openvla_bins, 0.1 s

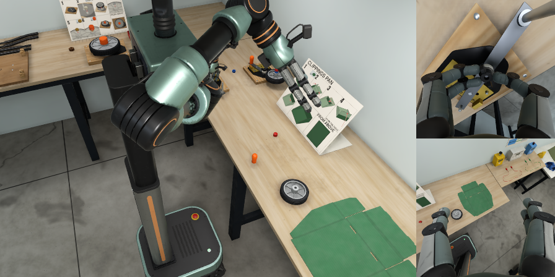R 232 -117 762, 65 67 36, -12 56 -82, 126, tips 0 -75 146, 12 74 147, -12 74 147. L 28 -329 1899, 0 70 71, -42 65 -63, 18, tips 0 20 129, 12 -16 130, -12 -14 130. Base. Camera 2032, 0 -70 -71

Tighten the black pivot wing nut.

128 128 128 128 128 128 255 128 128 128 128 128 128 128 128 128 128 126 126 128 128 128 61 128 122 129 128 134 129 128 133 129 128 128 128
